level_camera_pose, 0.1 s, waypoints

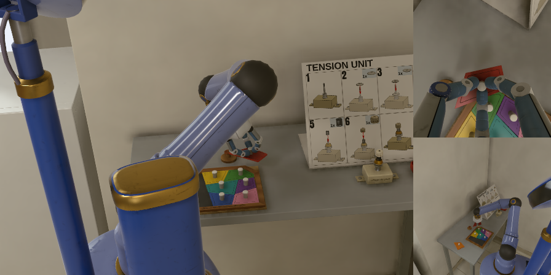R 58 922 1426, 36 90 25, 13 22 -97, 10, tips 0 -14 146, 11 7 146, -10 6 147. Camera 994, -4 52 85, 100 7 0
R515731607536590525513522403010t500500500i500500500m500500500

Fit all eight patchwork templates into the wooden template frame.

R513731606532590528522522405000t500505498i494497497m507496497
